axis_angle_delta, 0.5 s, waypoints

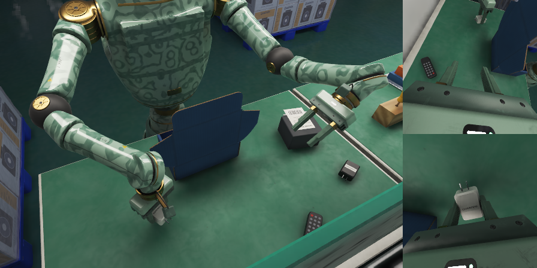R 565 -218 861, 0 0 -100, 45 -89 1, 45. L 605 218 1020, 0 -77 -64, -100 0 -1, 54. Base. Camera 916 -237 1536, -62 28 -73, 43 90 -1

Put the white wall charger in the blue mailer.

right position: -9.2 -3.4 4.9; rotation: 0.00 0.02 1.00 35.2; gripper: 3.1
left position: 0.0 0.0 0.0; rotation: 0.90 -0.39 0.21 0.1
base: 0.0 0.0 0.0
